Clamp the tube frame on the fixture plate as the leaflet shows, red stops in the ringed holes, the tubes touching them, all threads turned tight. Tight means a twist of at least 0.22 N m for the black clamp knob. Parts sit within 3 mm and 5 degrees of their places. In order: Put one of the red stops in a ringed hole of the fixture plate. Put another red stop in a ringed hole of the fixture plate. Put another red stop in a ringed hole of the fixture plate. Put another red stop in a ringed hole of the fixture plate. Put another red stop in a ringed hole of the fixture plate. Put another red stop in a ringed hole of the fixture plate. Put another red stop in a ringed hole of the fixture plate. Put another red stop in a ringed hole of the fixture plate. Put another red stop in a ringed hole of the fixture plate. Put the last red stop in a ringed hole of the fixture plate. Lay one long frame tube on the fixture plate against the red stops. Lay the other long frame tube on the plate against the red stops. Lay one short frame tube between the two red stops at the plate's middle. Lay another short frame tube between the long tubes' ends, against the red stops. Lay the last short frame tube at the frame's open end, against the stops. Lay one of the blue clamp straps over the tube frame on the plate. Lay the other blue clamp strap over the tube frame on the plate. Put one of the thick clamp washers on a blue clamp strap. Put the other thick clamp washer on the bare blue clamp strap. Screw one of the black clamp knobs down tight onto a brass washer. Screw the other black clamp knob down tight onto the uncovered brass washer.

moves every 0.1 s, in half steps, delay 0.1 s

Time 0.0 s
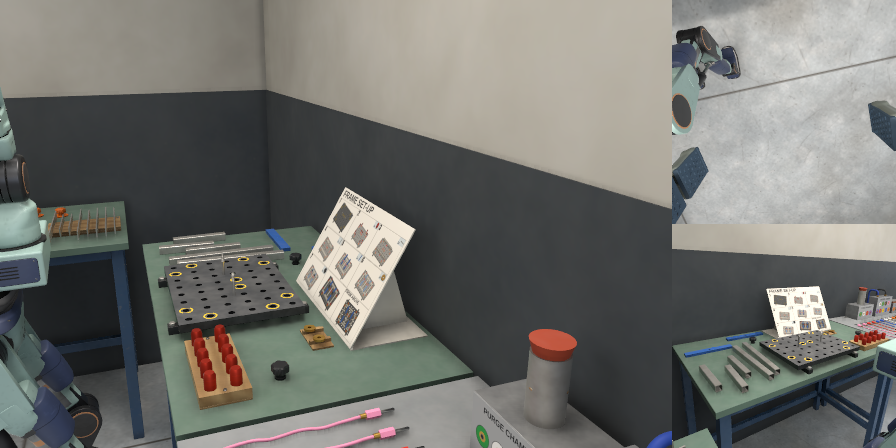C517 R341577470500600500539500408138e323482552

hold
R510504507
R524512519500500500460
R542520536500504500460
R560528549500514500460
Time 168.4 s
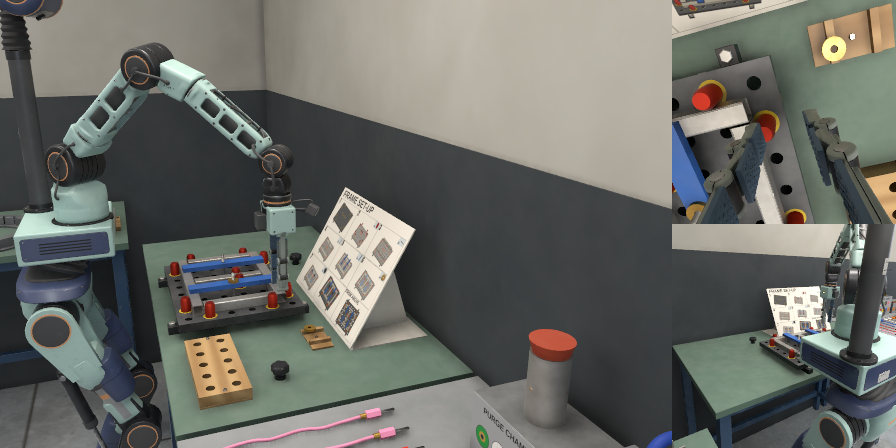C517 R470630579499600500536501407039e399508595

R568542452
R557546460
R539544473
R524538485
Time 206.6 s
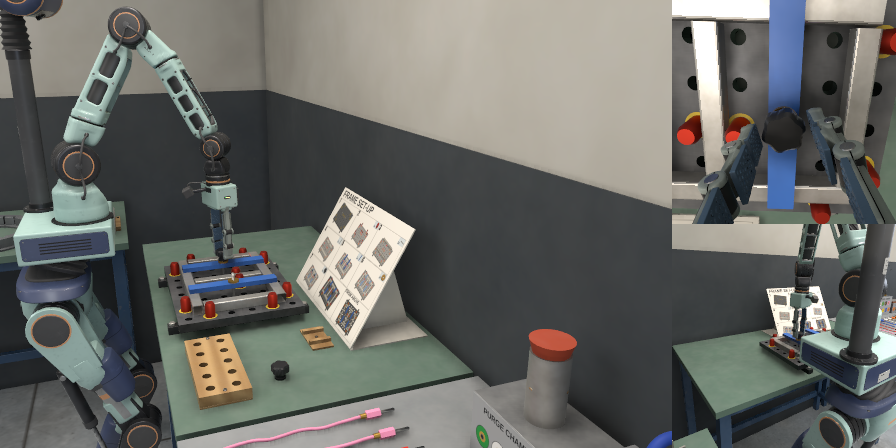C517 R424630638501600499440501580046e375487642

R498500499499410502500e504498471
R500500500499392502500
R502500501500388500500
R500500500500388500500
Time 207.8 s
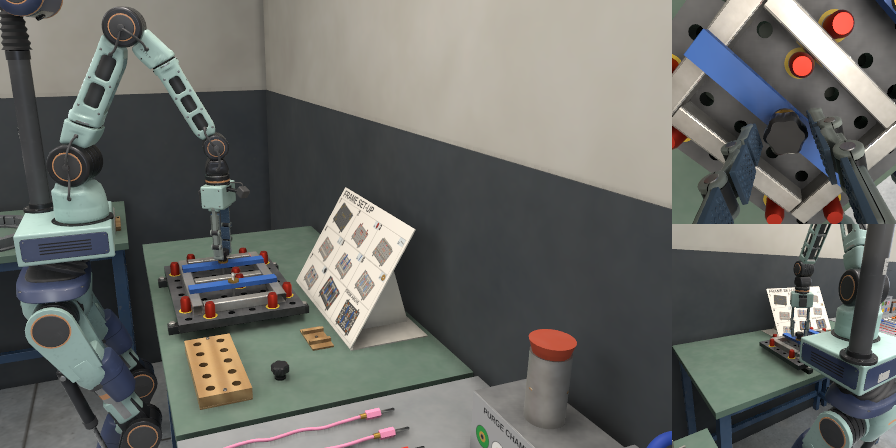C517 R424630638500600499490500400046e377487627

R500502500500388500500
R499500497500388500500
R500500500500388500500
R500500500499388502500
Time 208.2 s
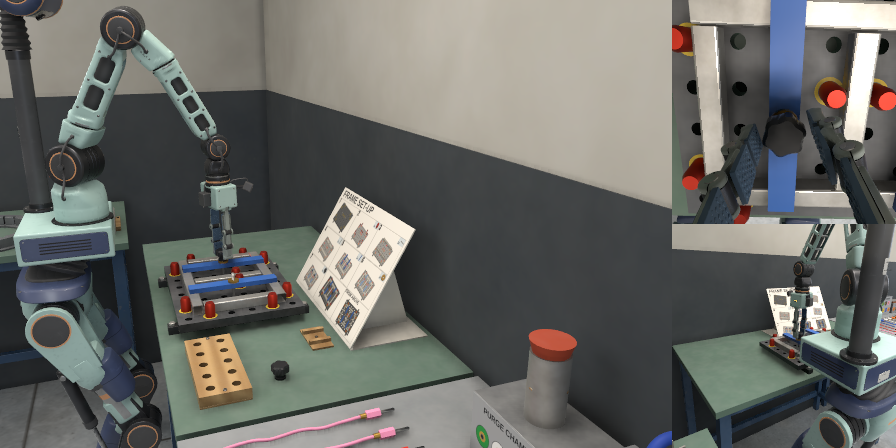C517 R424631637501600500569499427046e378487620

R500500500499388502500
R500500500500388500500
R500500500500390500500
R498500499500388500500
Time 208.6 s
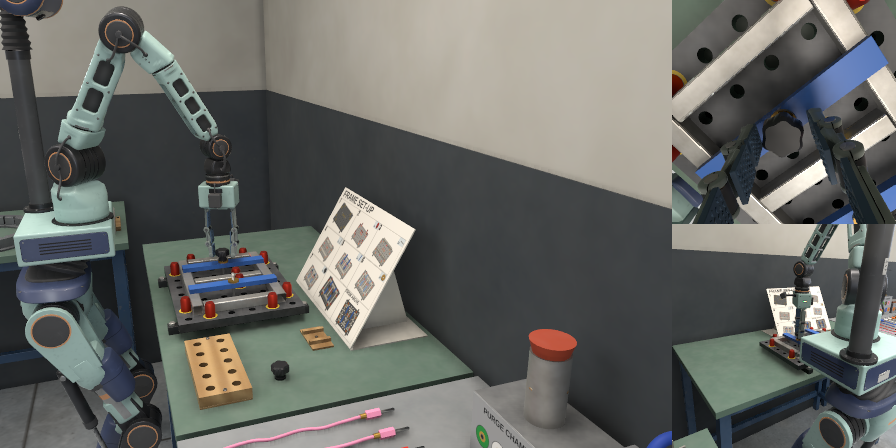C517 R424630638500600500600500505046e380489614

R500500500500388500500e508512459
R500500500499388502500
R501500498499398502500
R500500500500436500500
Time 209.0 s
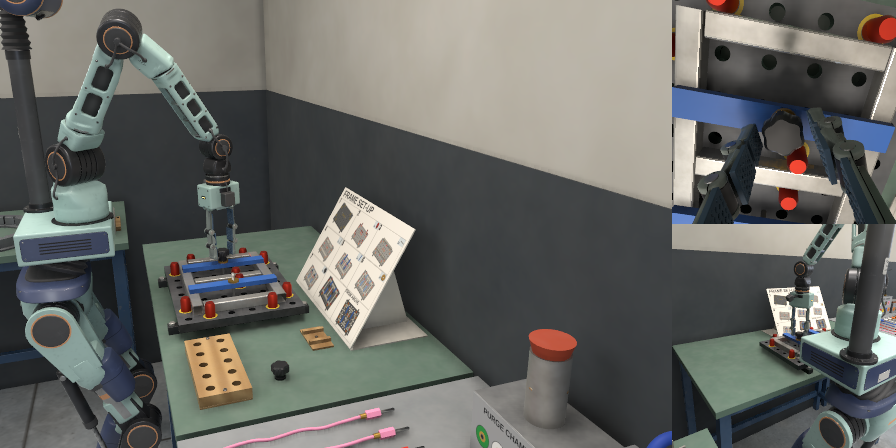C517 R424630638500600499562501578046e381491605

hold
hold
hold
R500500500500500500460
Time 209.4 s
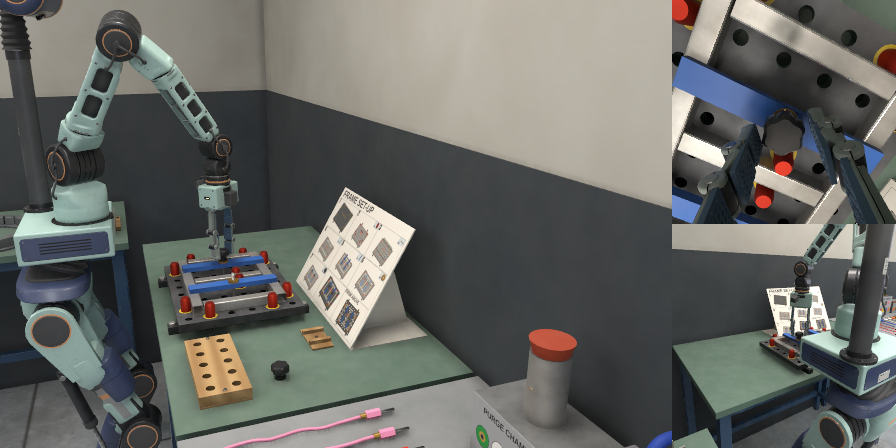C517 R424630638500600499547500588046e382492602

R500500500500500500460
R500500500500500500460
R500500500500500500463
R502500501
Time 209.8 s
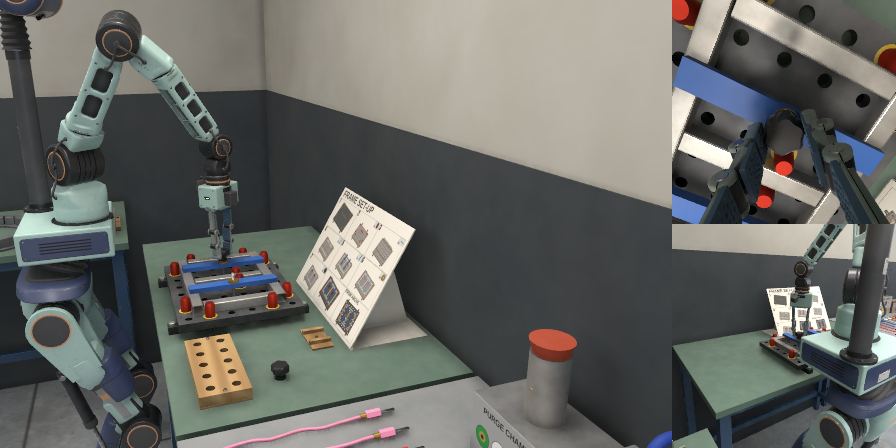C517 R424630637500600499547501588034e382492603

hold
R502500501500508500500
R502502501501548498500
R502502501501590498500
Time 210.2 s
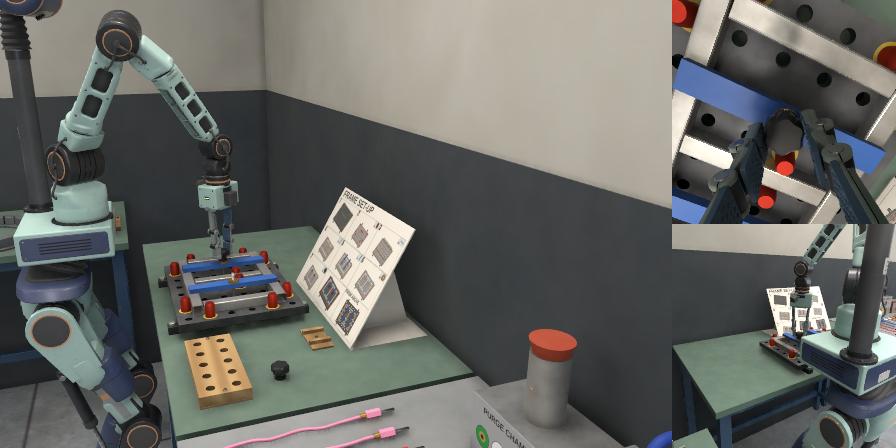C517 R424630637500600499553501585033e382492603

R502502501501608498500
R502502501501612498500
R502502501501614498500
R502502501501614498500
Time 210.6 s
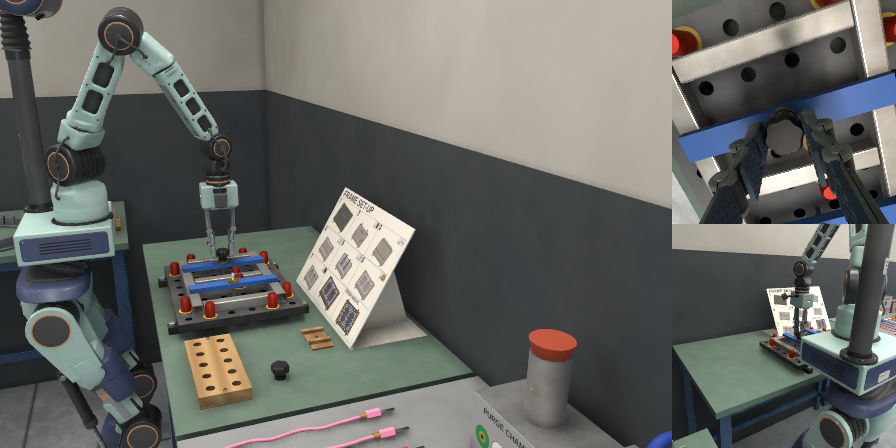C517 R424630637500600499598501520033e380489611

R502500501501614498500
R502500501499614497500
R502500501499614497500
R502500501499612497500e493496526
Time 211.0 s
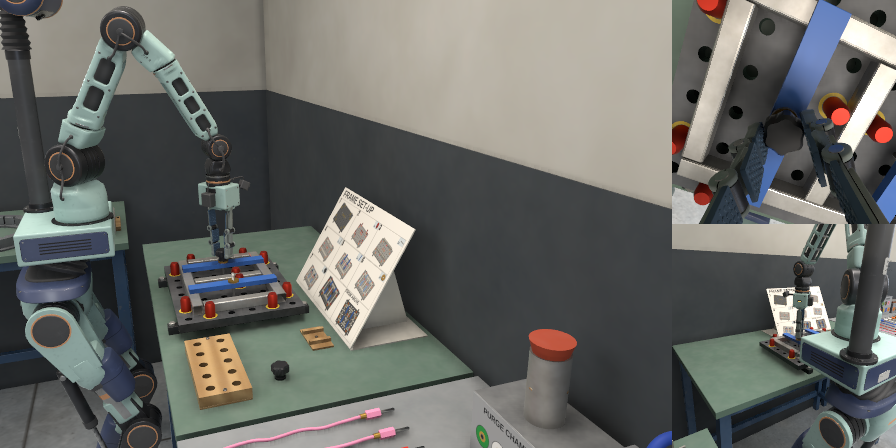C517 R423631637499600500579500438033e379488618

R502500501499612497500
R502500501499612497500
R502500501499614497500
R502500501499614497500
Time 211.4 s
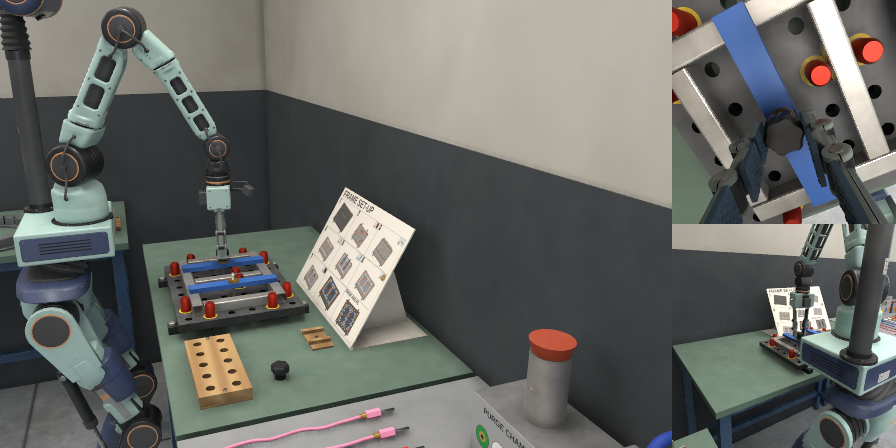C517 R423631637499600500505500400033e378487623

R502500501499612497500
R502500501498612499500
R502500501498612499500
R502500501500612500500
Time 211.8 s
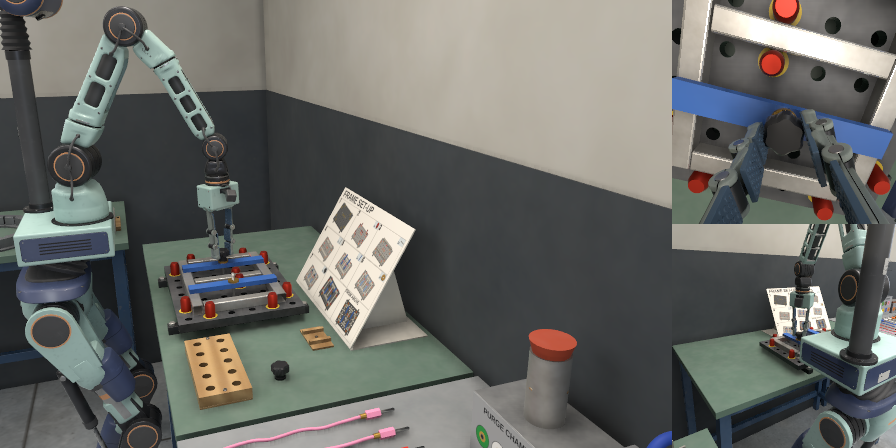C517 R423631637500600500428500431033e377487630

R502500501500614500500
R502500501500614500500
R502500501501612498500
R502500501501616498500e497502523
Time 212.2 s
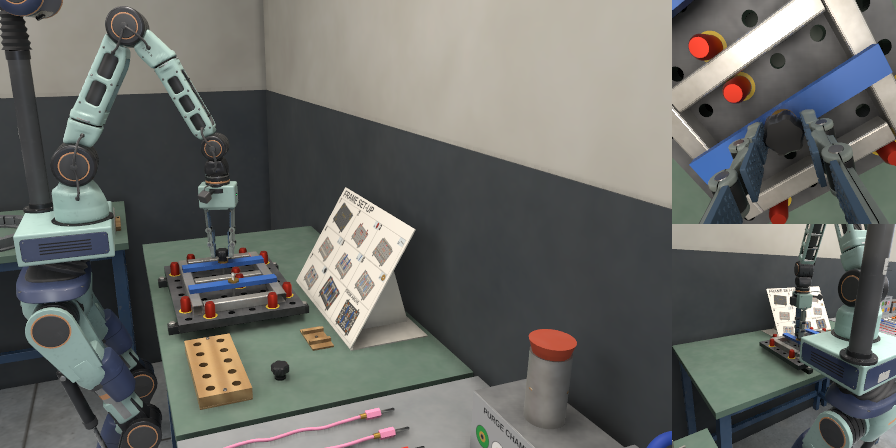C517 R423631637500600500400500508034e376487636

R502500501500616500500
R502500501500608500500
R502500501501570498500
hold
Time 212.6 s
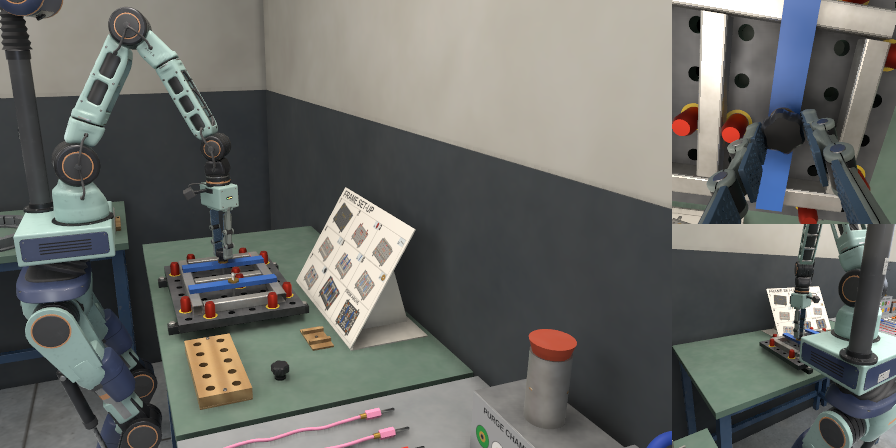C517 R424631638500600500435500576035e376488641

R498500499498506499500
hold
hold
R498498499500502500511
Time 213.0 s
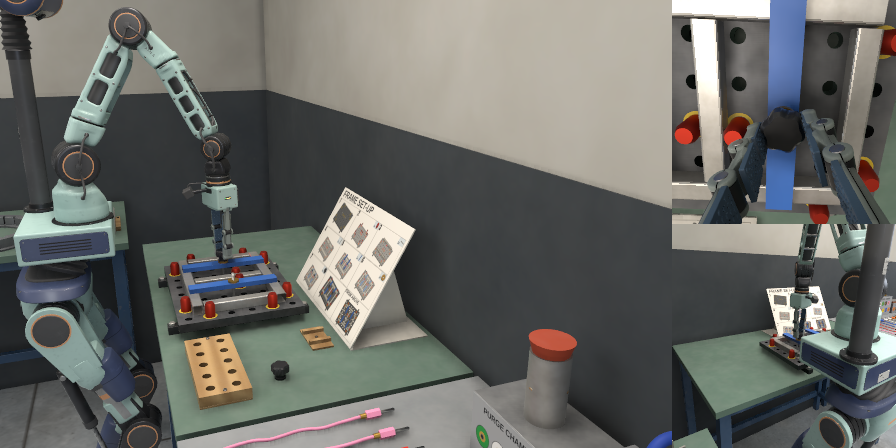C517 R424631638500600500439500579035e375488642

hold
hold
R498500499
R500498500
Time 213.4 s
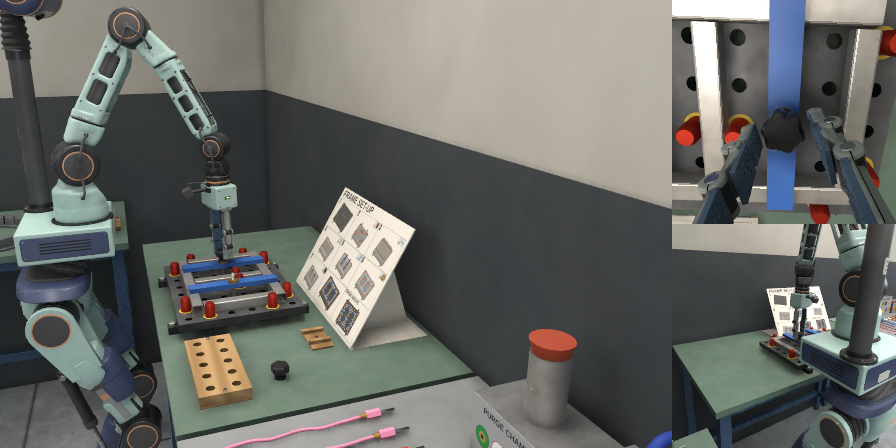C517 R424631638500600500439500580046e375487642

R500482500
R502462496
R508448480500498500500
R517448459500492500503
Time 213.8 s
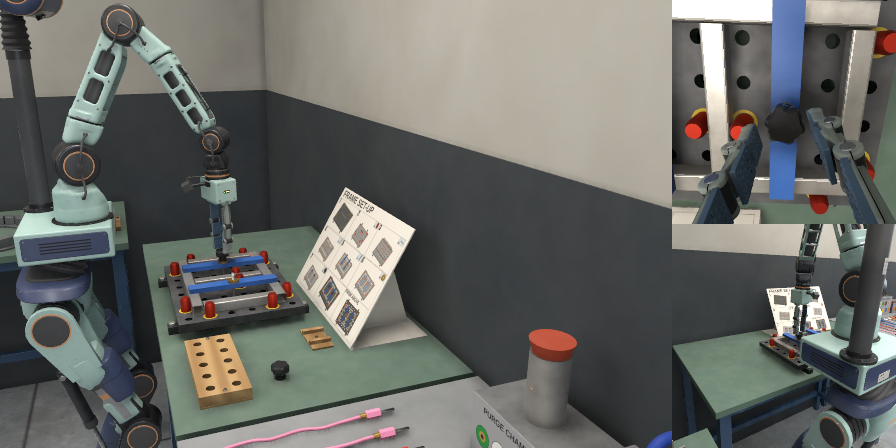C517 R424625637501600500439500579046e372486641

R529466432499470502500
R538486414499446502500
R543502405500434500500
R541508404498430499500
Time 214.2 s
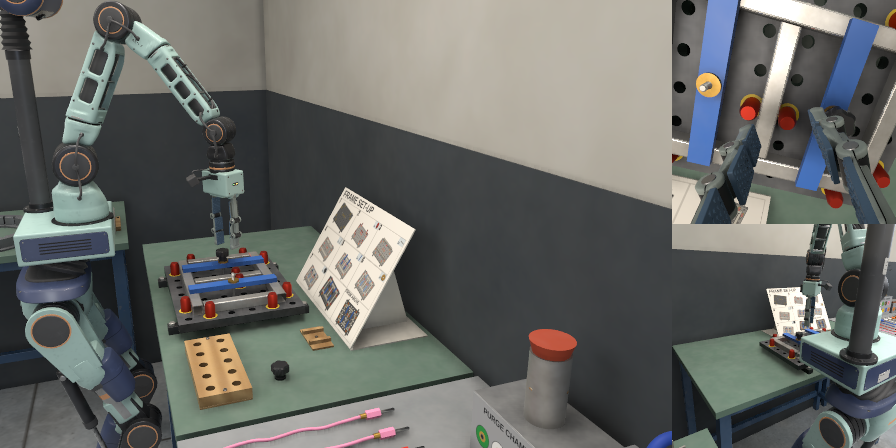C517 R431619621500600500419500559049e371484634

R540512406498430499500
R540516406498432499500
R540518406498432499500
R540518406498432499500
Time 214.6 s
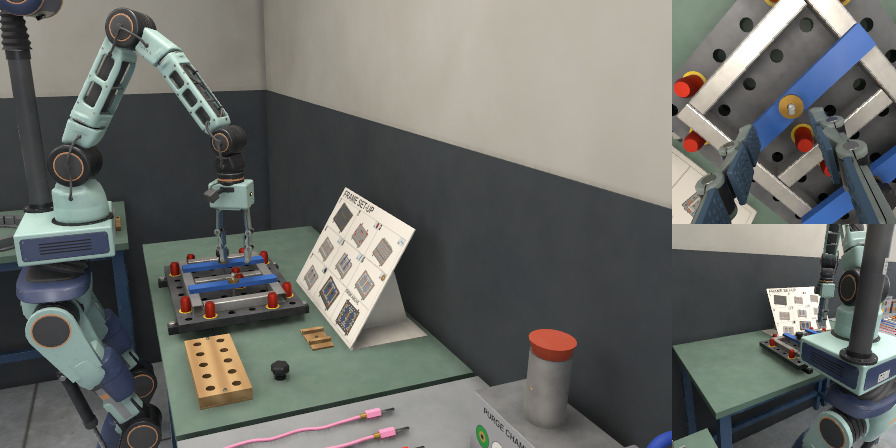C517 R440622600500600500401500511049e381489625

R540518406500432500500
R541518404500430500500
R540518406498432499500e530536430
R540518406498432499500
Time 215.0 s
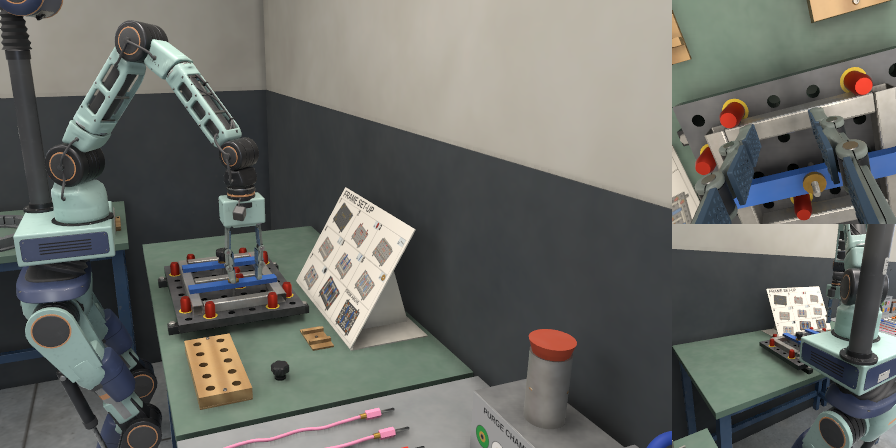C517 R449626579499600501409500459049e391496612

R540518406498432499500
R540520406499432497500
R539520408499432497500
R539518408498432499500
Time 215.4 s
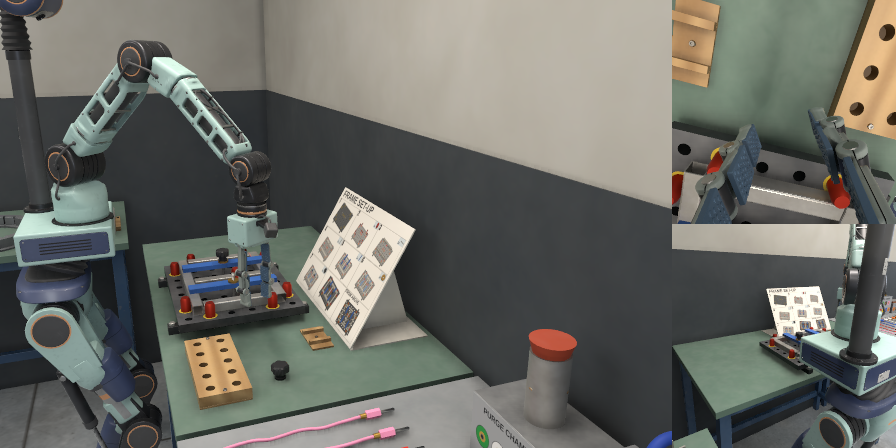C517 R458630558500600500441500419049e397506596

R541520409498432499500
R539522408498432499500
R538524409498434499500
R538526414499436497500
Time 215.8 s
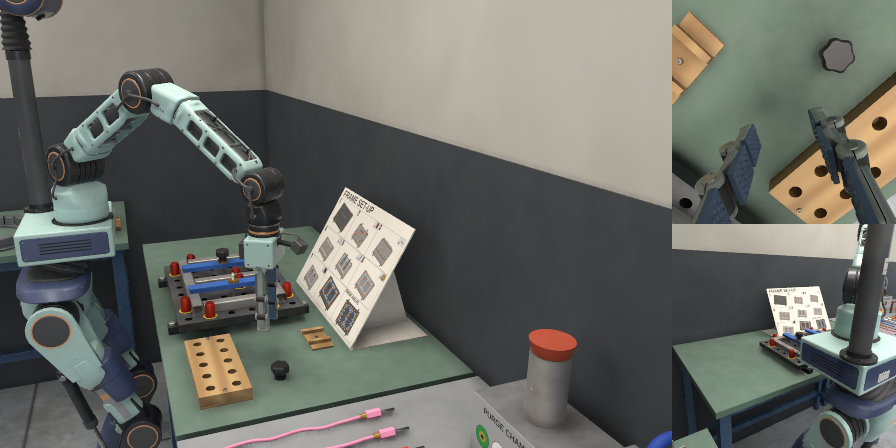C517 R466635538499600500489500401049e401521581

R533526427499444497500
R525524443498456499500
R517522464498468499500
R511520479498478499500
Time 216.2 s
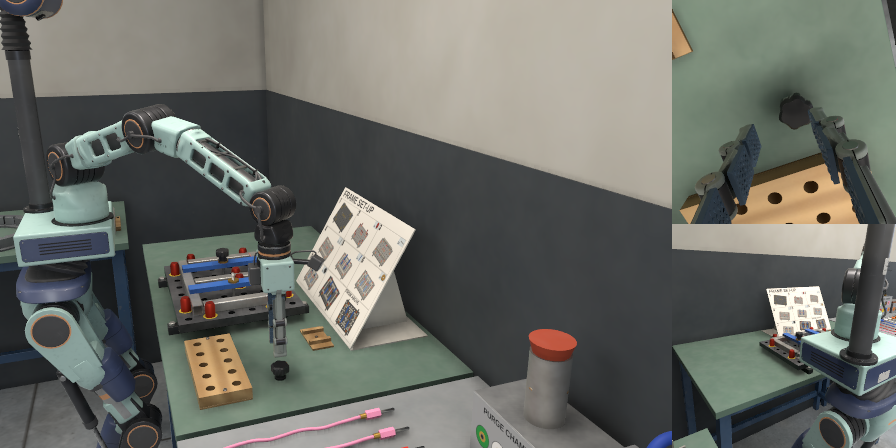C517 R472640523499600500528501404049e404539570

R506512489498488499500
hold
hold
hold
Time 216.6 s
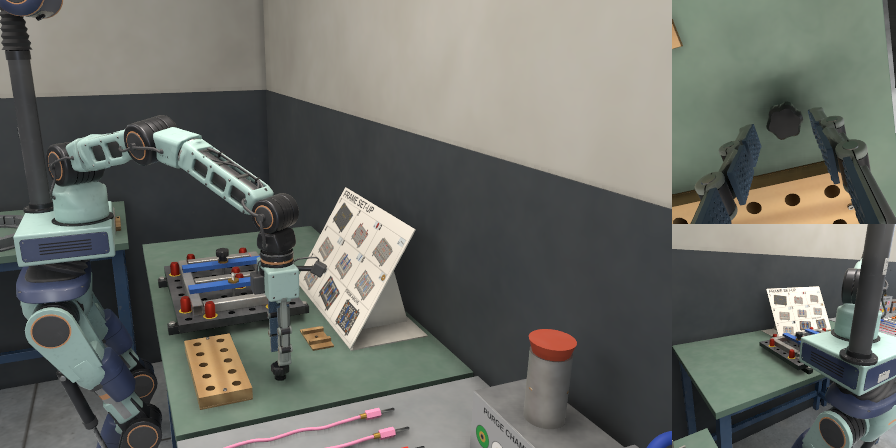C517 R473643521500600500535500406049e405545569

R500512500
R500526500
R500530500
R499524497
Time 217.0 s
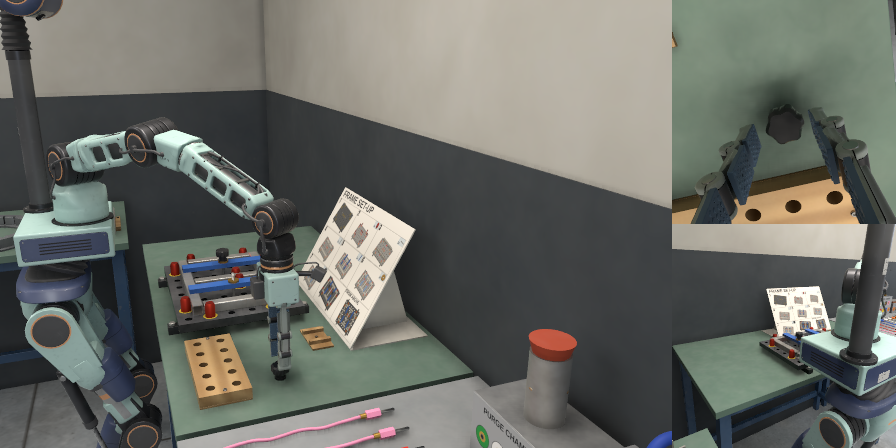C517 R473646521500600500535500406049e406546569

R498518499
R498512499
R500510500
R500508500
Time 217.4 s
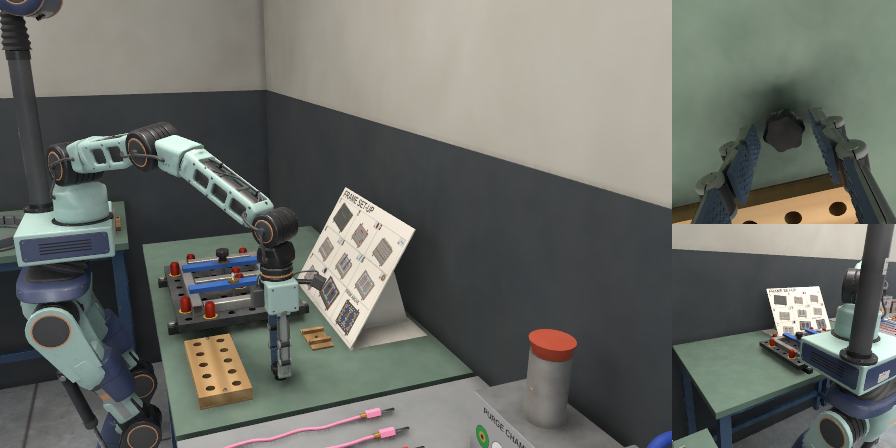C517 R473650521500600500535500406049e406549568

hold
hold
R500500500500500500460
R500500500500500500460
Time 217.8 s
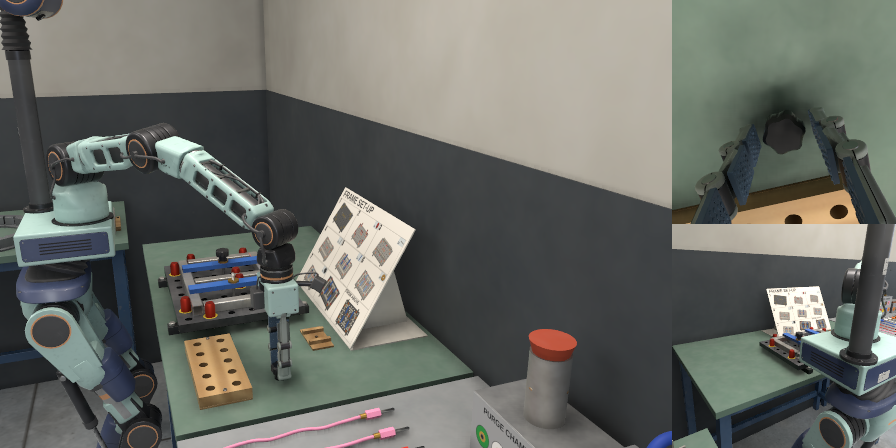C517 R473650521500600500535500406049e406549568

R500500500500500500460
R500500500500500500461
hold
hold
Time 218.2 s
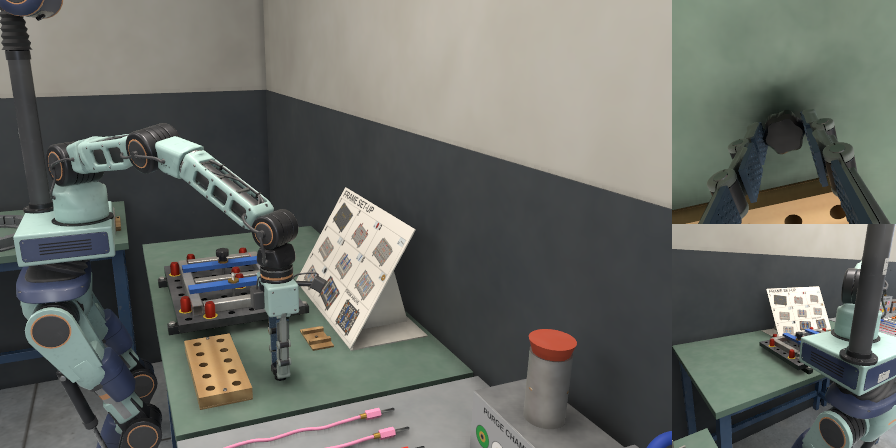C517 R473650521500600500535500406035e406549568

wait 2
R499480502500494500500
R495460509500482500500
R486444531500462500500
R473444556500446500500
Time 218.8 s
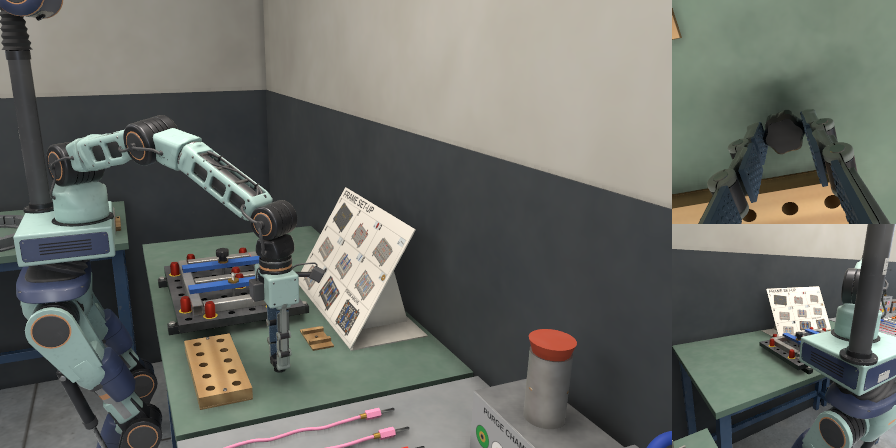C517 R472645523500600500544500410035e405545569

R465448576500434500500
R458456589501428503500
R455464594501428503500
R455470596501428503500
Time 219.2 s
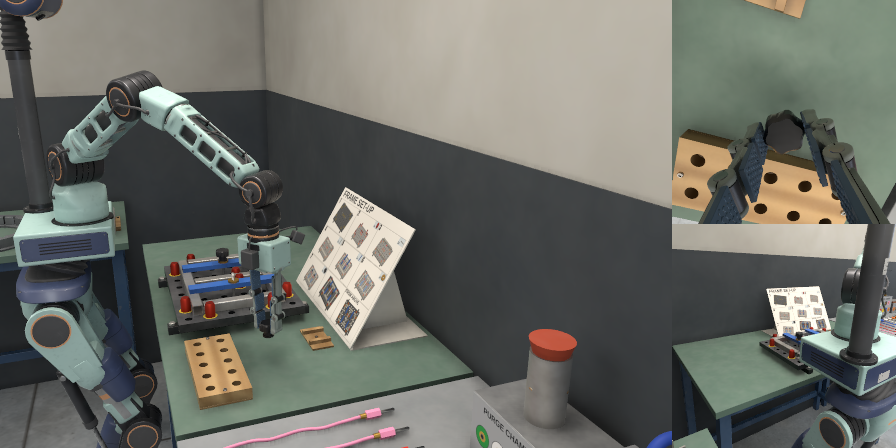C517 R465634540501600499583499444035e397523574

R454474598503426504500e456438520
R455476599503426504500e457446518
R456476597502428501500
R455476599502428501500
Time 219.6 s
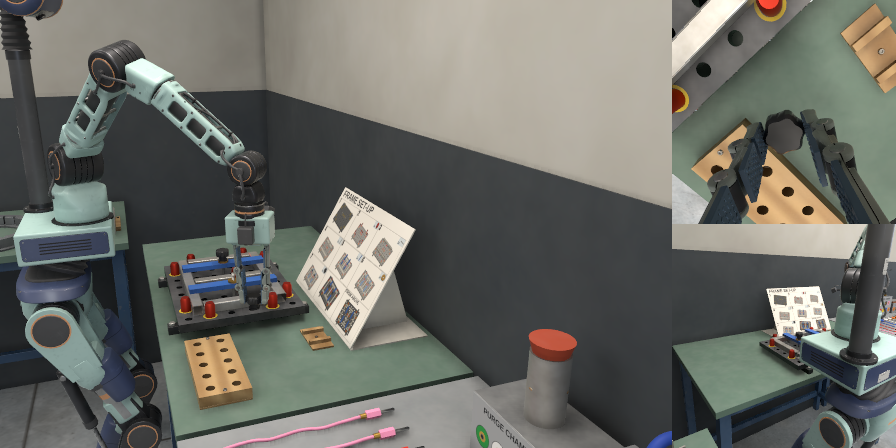C517 R456629558500600499599500490035e387508579

R455478596501428503500
R456482597501428503500
R456482597502428501500
R456484592502430501500
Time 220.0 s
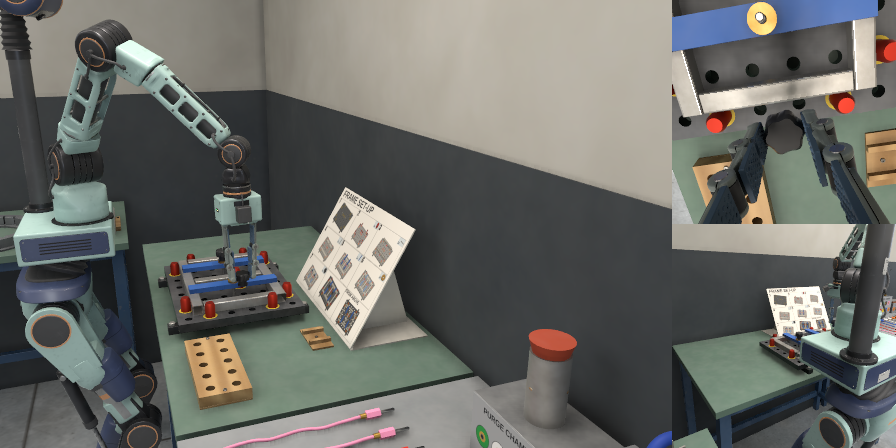C517 R445624583501600499586500551035e379497586

R463490580502446501500
R470498566501466503500
R480506546502484501500
R489512530
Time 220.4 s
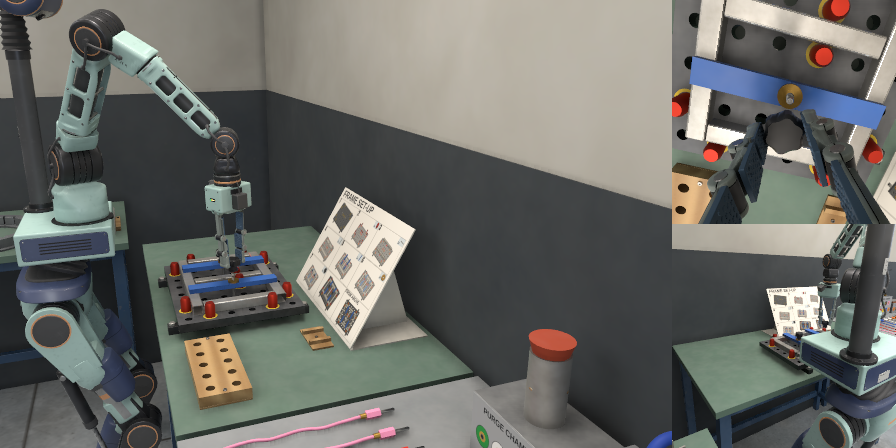C517 R437622599501600499563500578035e374492592

R494510512502500501500
R498504504
hold
hold
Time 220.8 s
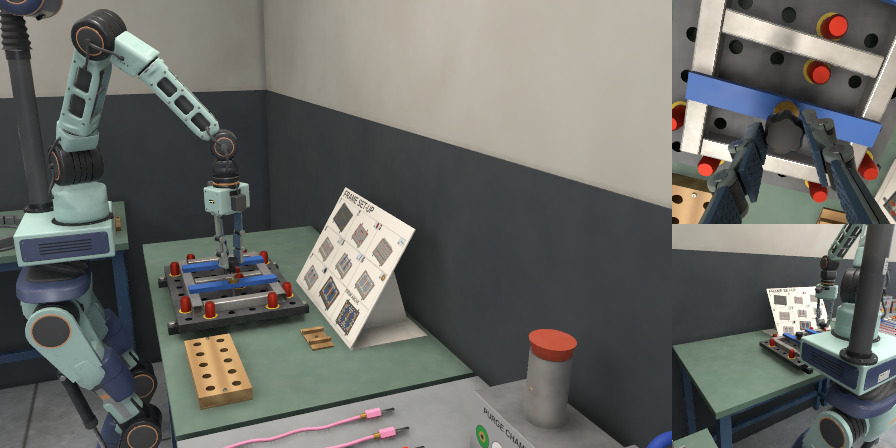C517 R436623602500600500563500578035e374492593

R502504501
R504510502
R502512501
R500514500
R499514502
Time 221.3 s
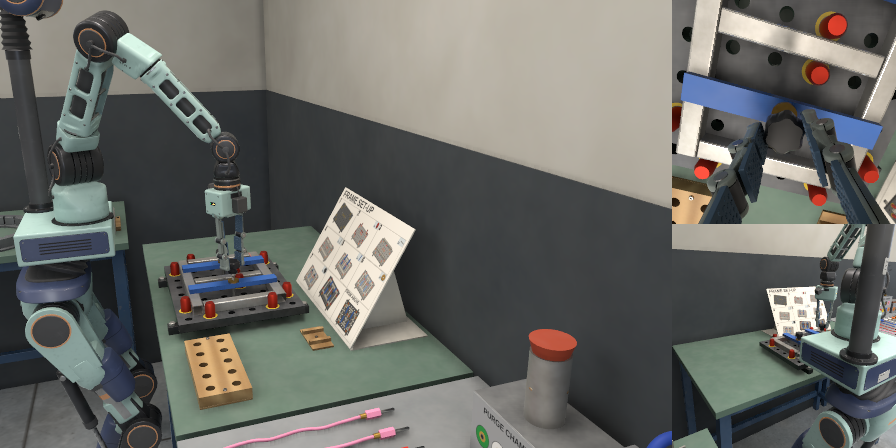C517 R437625602500600500563500578035e376493592

R500514500
R500512500
R500510500
hold
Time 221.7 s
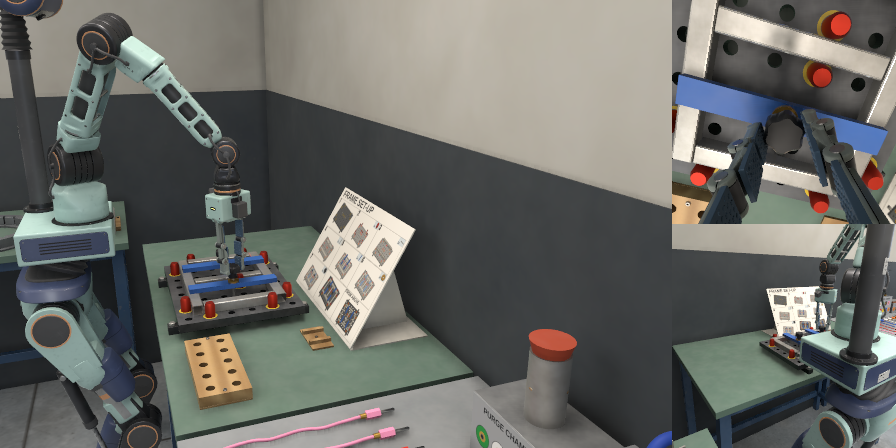C517 R436628602500600500563500578035e378494592

hold
R500504500500550500500
R500504500500598500500
R500504500500614500500
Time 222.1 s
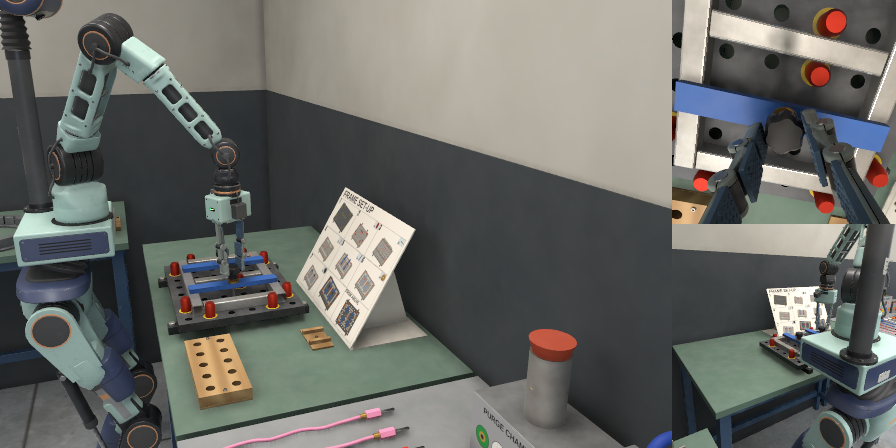C517 R436629602500600500574500567035e378493593

R500504500500616500500
R500504500500616500500
R500504500500616500500
R500504500500618500500
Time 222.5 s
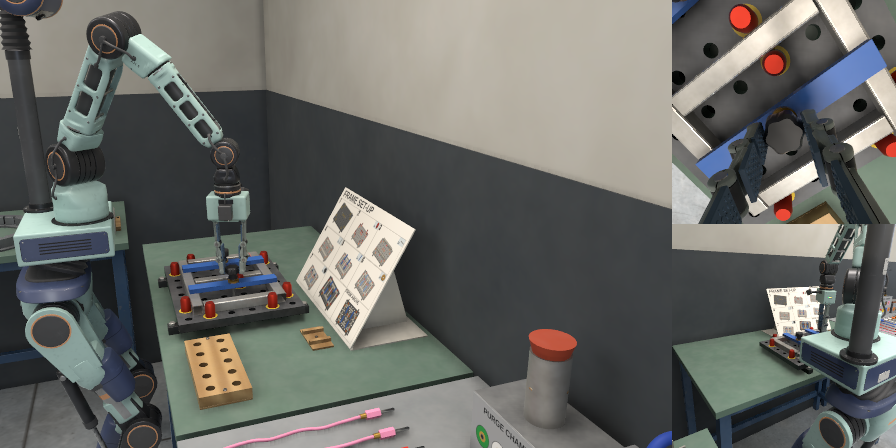C517 R436629602500600500600500499035e380492601

R500502500500618500500
R500502500501618498500
R500502500501618498500
R500502500500618500500
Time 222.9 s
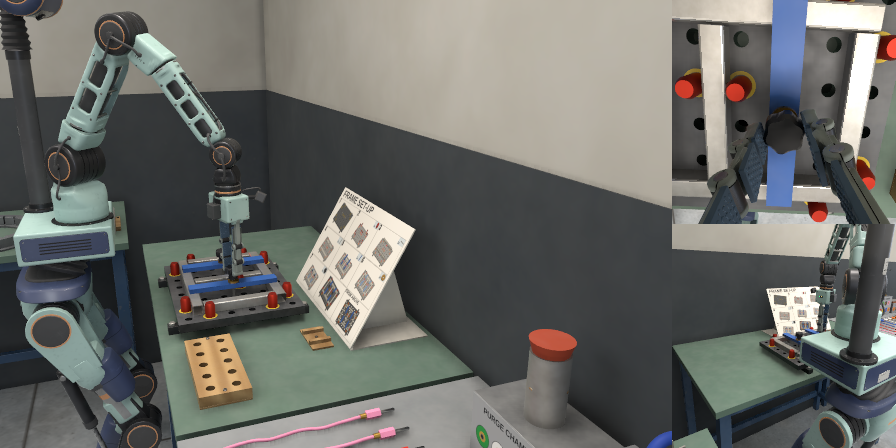C517 R436629602500600500562500422035e382491609

R500502500500618500500e508500524
R500502500500618500500
R500502500500616500500
R500502500500614500500
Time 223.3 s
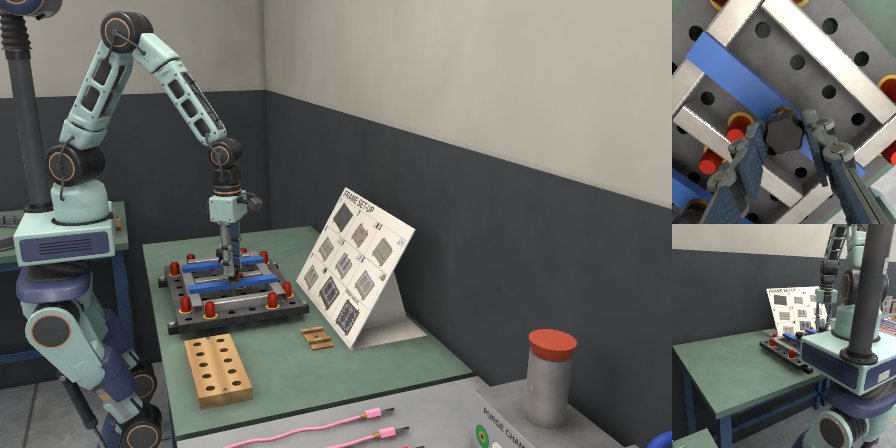C517 R436629602500600500467500406035e383490615

R500502500501616498500
R500502500501618498500
R502502501501618498500
R502502501501616498500
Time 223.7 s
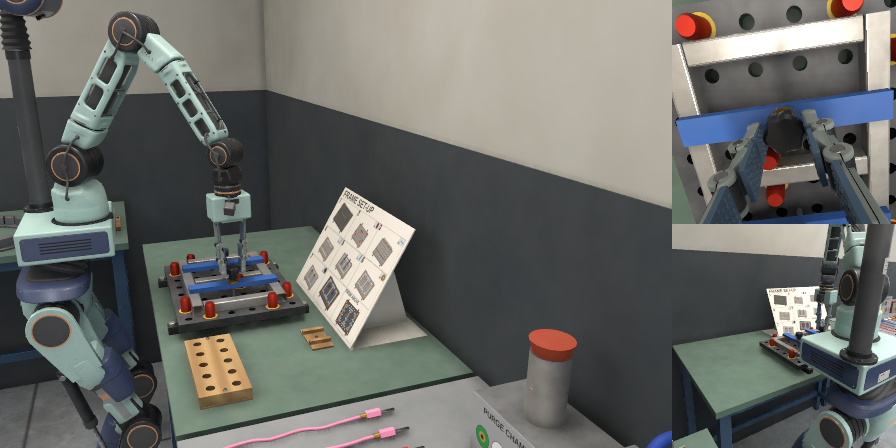C517 R436629602500600500406500465035e385491622

R502502501501614498500
R502502501501616498500
R502502501501618498500
R502502501501616498500
